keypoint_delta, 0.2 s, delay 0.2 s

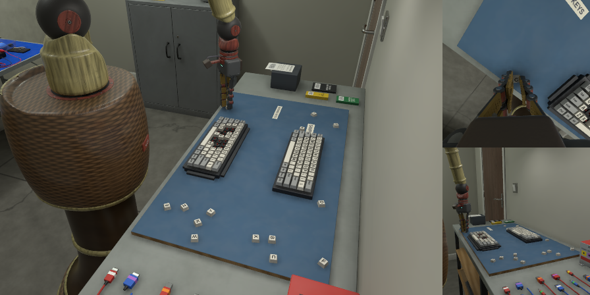R 27 619 1189, 1 100 0, 40 0 -92, 14. Base. Camera 657, 0 57 82, 100 0 0

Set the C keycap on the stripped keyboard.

R499484493504500496496500504 B500500500
